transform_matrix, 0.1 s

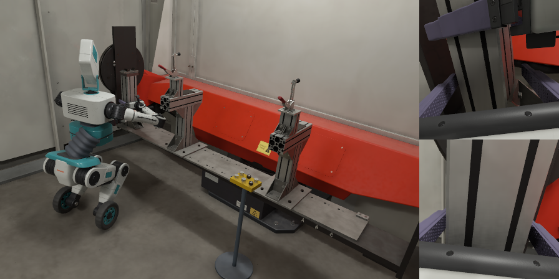R 579 87 220, 44 90 0, 90 -44 0, 128. L 538 47 128, 100 8 3, 8 -100 -1, 128. Base. Camera -1537 -1502 1043, 85 33 -41, 39 -92 7
right matrix: 0.002 0.899 0.437 0.579 -0.004 -0.437 0.899 0.087 1.000 -0.004 0.003 0.220; gripper: 0.128
left matrix: -0.026 0.085 0.996 0.538 -0.011 -0.996 0.084 0.047 1.000 -0.008 0.027 0.128; gripper: 0.128
base: 0.000 0.000 0.000

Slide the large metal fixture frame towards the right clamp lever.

right matrix: 0.002 0.884 0.468 0.583 -0.005 -0.468 0.884 0.084 1.000 -0.004 0.003 0.220
left matrix: -0.019 0.180 0.984 0.535 -0.007 -0.984 0.180 0.044 1.000 -0.004 0.020 0.129
